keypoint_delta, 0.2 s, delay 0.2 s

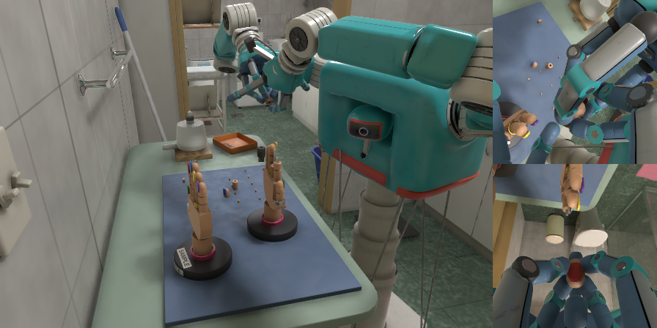R 45 188 791, 29 74 -61, 86 -48 -17, 12, tips 0 -14 123, 16 0 123, 0 11 123, -11 0 123. L 47 186 789, -31 66 68, -29 -75 60, 47, tips 0 30 123, 94 0 110, 0 -30 123, -96 0 109. Base. Camera 526, -1 41 91, 100 1 0

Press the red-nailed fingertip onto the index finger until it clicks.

R500500500511494498490506502t500504498i494500497m500494497r505500497 L504491490499497504501504498t500500500i502500498m500500500r500500500 B500500500
